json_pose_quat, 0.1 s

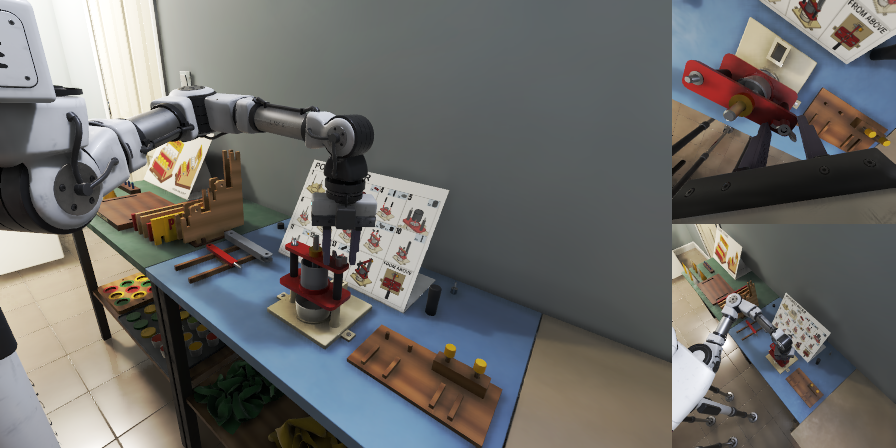R 552 -259 170, 0 0 -100, 50 -87 0, 38. Base. Camera 66 -458 456, 85 37 -38, 42 -91 6
{"arm": {"position": [0.552, -0.259, 0.170], "rotation": [0.001, -0.966, -0.259, -0.003], "gripper": 0.038}, "base": [0.000, 0.000, 0.000]}

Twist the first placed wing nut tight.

{"arm": {"rotation": [0.001, -0.966, -0.259, -0.002], "gripper": 0.000}}
